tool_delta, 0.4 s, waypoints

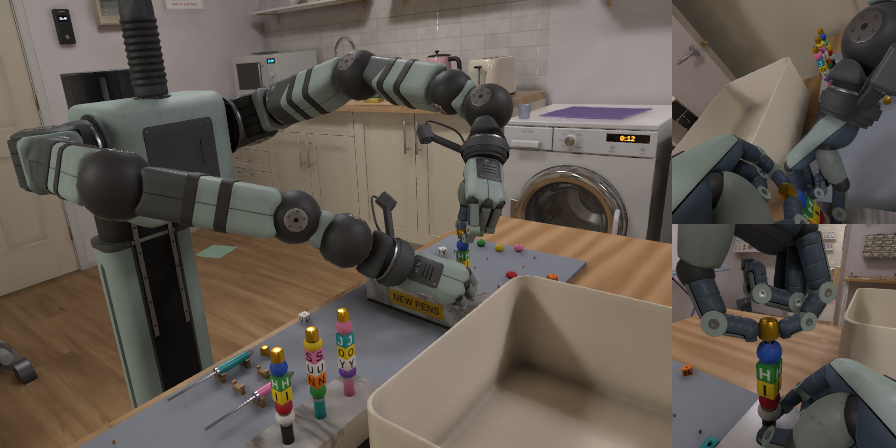R 156 343 674, 46 67 59, 79 0 -61, 2, tips 12 28 105, 14 48 106, 5 37 56, -8 35 50. L 156 268 676, -26 96 0, 1 0 100, 3, tips 14 -28 90, 15 -50 91, 5 -37 55, -8 -34 50. Base. Camera 410, -3 32 95, 100 8 0

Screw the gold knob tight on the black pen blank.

R500500501500500500498t500505498i501496499m500499500r500500500 L500500501500500500509t499508500i499492500m500500503r500500502 B500500500
